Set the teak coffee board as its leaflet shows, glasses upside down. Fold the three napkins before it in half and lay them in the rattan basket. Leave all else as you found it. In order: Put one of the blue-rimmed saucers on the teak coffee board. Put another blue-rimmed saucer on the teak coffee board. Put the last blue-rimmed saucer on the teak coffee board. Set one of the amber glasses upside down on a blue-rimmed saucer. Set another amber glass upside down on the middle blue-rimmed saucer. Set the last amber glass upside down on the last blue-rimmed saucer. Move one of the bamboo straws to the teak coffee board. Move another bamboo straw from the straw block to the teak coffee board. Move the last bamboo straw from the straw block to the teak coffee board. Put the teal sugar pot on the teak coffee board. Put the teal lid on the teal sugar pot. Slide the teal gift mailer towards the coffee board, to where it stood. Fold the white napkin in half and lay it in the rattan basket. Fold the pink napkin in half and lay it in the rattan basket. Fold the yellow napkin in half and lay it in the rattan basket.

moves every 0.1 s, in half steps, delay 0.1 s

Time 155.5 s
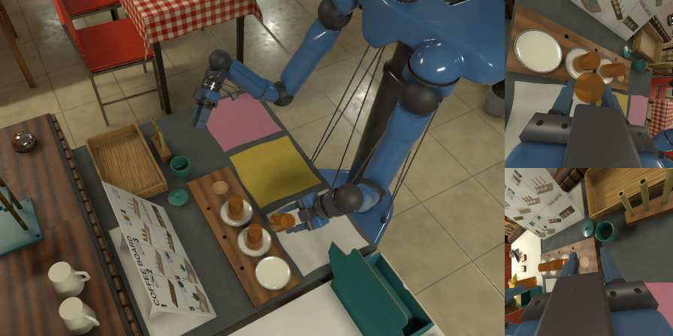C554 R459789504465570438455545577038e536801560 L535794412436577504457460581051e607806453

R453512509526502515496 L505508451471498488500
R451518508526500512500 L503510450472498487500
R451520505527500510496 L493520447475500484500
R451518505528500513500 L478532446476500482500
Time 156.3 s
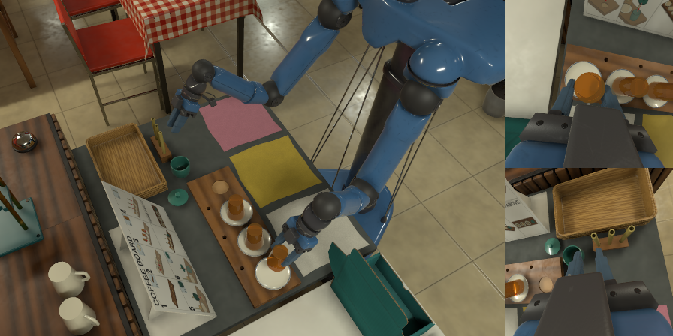C554 R439796507451580466450505586026e527795552 L529806391455586477453499588051e600803451

R488504503 L492520497500500500500
hold
R502498501500500500497 L502498501
hold
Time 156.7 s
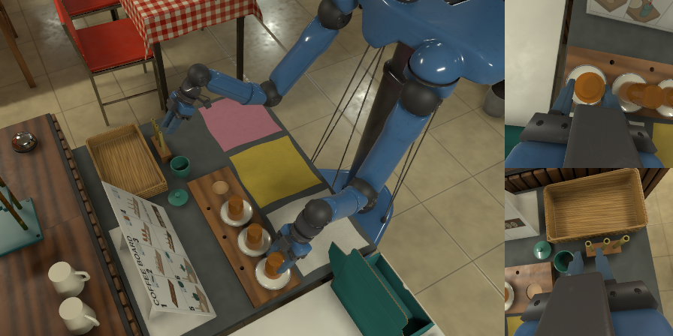C554 R436797507450581470449500586026e526794551 L528810390456587476453500588051e600804451

hold
hold
hold
hold
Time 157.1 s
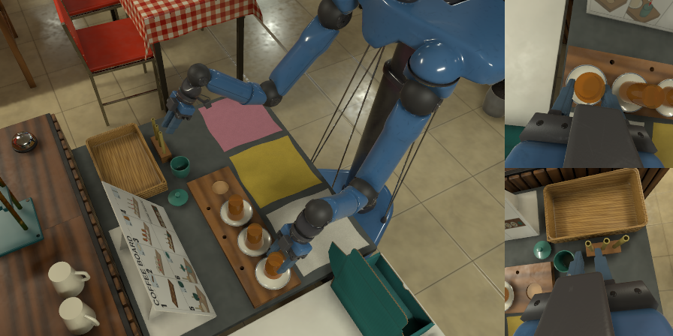C554 R436797507450581470449500586023e526794551 L528810390456587477453500588051e600804451

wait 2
L500508500498500499500
L500516500497500498500
L500518500497500498500
L499518502498500496500
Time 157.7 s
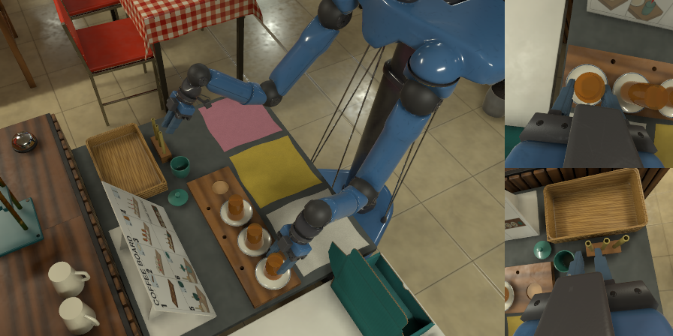C554 R436797507450581470449500586023e526794551 L528812390457587475453502588051e601804453

L499510502
L500502500
hold
hold
hold
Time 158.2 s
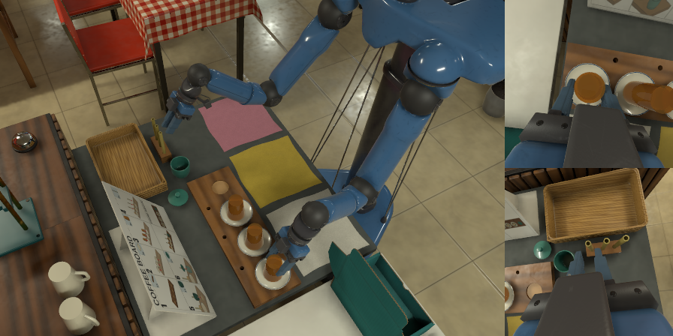C554 R436797507450581470449500586023e526794551 L528815390458587475453503588051e601804453

hold
hold
L502496501
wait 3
L500500500
hold
L500502500499500502500
L500504500
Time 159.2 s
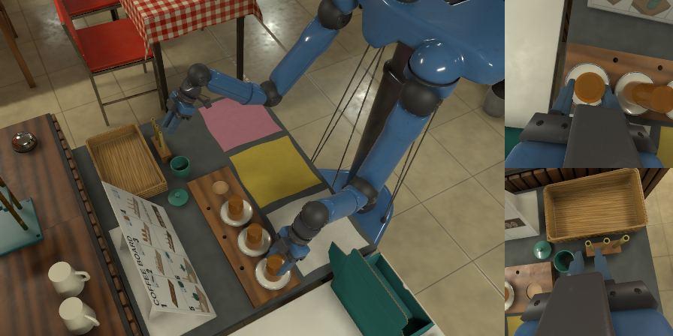C554 R436797507450581470449500586023e526794551 L528815390458587475453503588051e601805453

L500504500
L502504501
L502504501
L500504500
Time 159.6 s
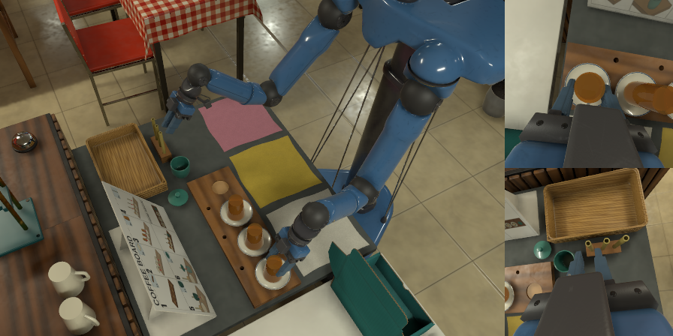C554 R436797507450581470449500586023e526794551 L528816390458587474453503588051e602805454

hold
L500504500
hold
hold
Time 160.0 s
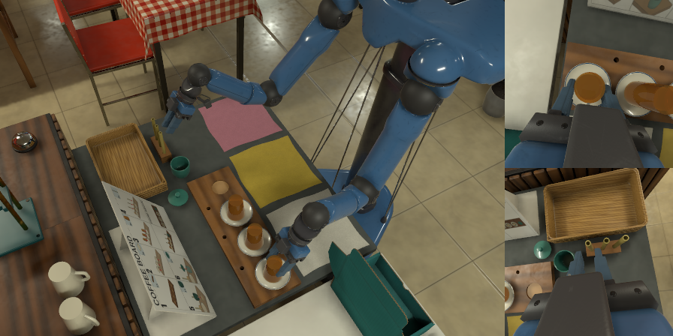C554 R436797507450581470449500586023e526794551 L528816390457587474453503588051e602805454

L500500500500500500500
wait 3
R496504499 L500502500
R491510496 L500504500
R486516492
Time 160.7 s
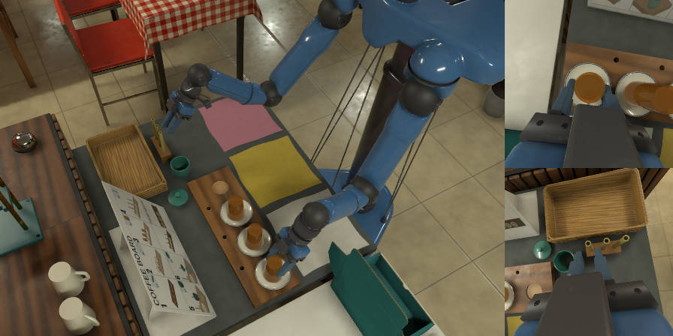C554 R435798507450581470449500586023e526794551 L528816390457587474453503588051e602805454

R483520490 L500504500501500498511
R481522488500502503500
R480522490 L500504500500500500524
R486518492500500500500
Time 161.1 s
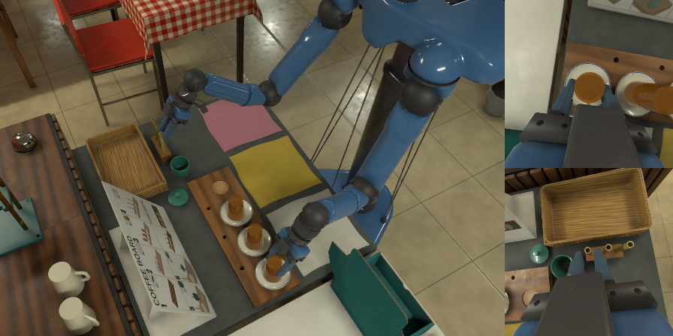C554 R431803505449581471450500587023e526793551 L528816390457587474453503588052e602805454

R489512494
hold
hold
hold
